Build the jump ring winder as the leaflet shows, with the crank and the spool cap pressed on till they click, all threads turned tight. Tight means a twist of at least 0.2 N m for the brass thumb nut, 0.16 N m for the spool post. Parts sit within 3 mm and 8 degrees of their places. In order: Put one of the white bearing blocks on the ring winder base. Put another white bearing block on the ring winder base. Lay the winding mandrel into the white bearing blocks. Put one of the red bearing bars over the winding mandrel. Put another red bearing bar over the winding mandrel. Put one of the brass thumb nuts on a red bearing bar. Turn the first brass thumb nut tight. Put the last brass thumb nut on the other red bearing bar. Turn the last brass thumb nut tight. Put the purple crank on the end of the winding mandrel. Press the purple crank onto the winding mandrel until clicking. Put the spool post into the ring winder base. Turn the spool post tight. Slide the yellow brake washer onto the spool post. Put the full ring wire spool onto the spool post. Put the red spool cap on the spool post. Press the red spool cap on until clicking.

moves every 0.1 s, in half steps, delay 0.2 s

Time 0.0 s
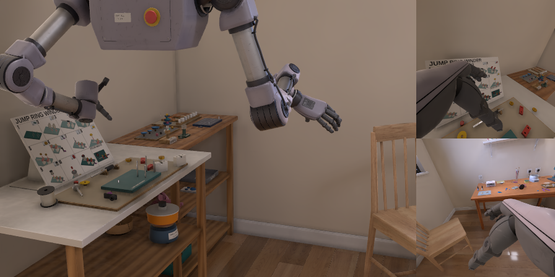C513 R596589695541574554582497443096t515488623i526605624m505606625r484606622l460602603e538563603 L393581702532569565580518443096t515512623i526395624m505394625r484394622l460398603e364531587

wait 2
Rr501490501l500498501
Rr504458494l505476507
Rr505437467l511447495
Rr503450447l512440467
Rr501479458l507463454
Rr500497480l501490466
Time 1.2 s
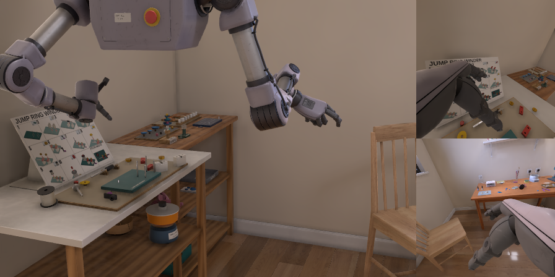C513 R596589695541574554582497443096t515488623i526605624m505606625r489540570l473538563e538563603 L393581702532569565580517443096t515512623i526395624m505394625r484394622l460398603e364531587

B499496510
B498493515
B497491521
B496489526
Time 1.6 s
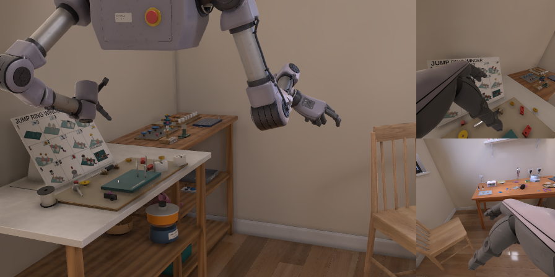C513 R595589697540574555583497444096t515488623i526605624m505606625r489540567l473538560e539563604 L393581701531569566581518444096t515512623i526395624m505394625r484394622l460398603e365531586

B496487531
B496484535
B495482541
B495480545
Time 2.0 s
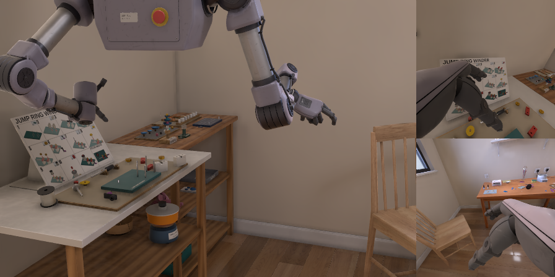C513 R592589703536574557586496450096t515488623i526605624m505606625r489540566l473538560e543563607 L390580694526569568585518450096t515512623i526395624m505394625r484394622l460398603e371531576

B494478549
B494476554
B493475558
B493473562
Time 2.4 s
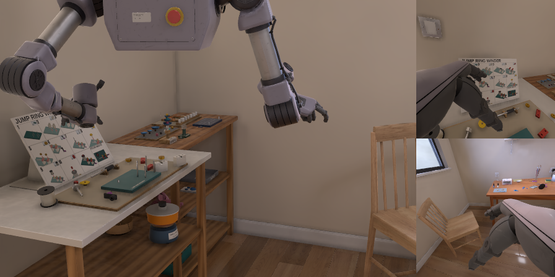C513 R587589716529574561592496461096t515488623i526605624m505606625r489540566l473538560e550563614 L387580680517569571590518461096t515512623i526395624m505394625r484394622l460398603e383531561

B493470567
B493469569
B492468573
B492467575
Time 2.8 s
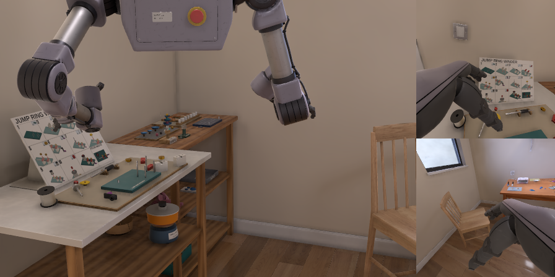C513 R576589730518574565597496478096t515488623i526605624m505606625r489540566l473538560e558563624 L386581660505569572596517477096t515512623i526395624m505394625r484394622l460398603e403531543

B491465579
B491463582
B491462584
B492462585
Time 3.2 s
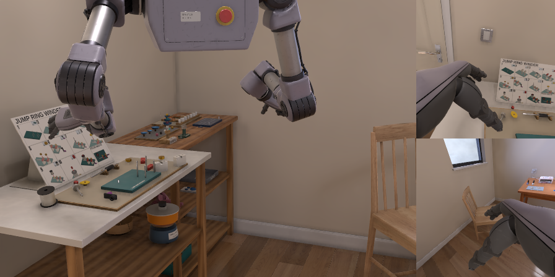C513 R560589746503574568600496499096t515488623i526605624m505606625r489540566l473538560e565563638 L389580637489569572598517498096t515512623i526395624m505394625r484394622l460398603e431531525

B491461589
B491461587
B491460588
B491460589
